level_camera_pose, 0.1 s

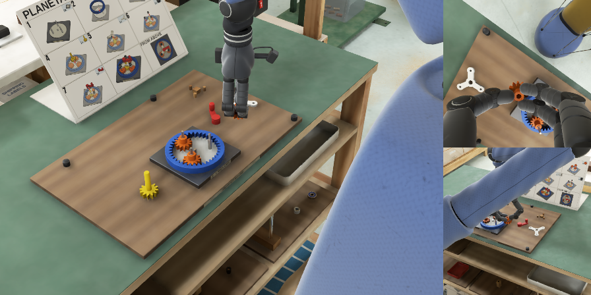R 24 825 1105, 0 100 0, -15 0 -99, 7, tips 0 -16 158, 15 14 160, -15 12 160. Camera 927, -1 65 76, 100 2 0
R506706526500600500485500401007t500500500i500500500m500500500

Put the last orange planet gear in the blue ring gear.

R497704519500600500494500400003t500502499i500497499
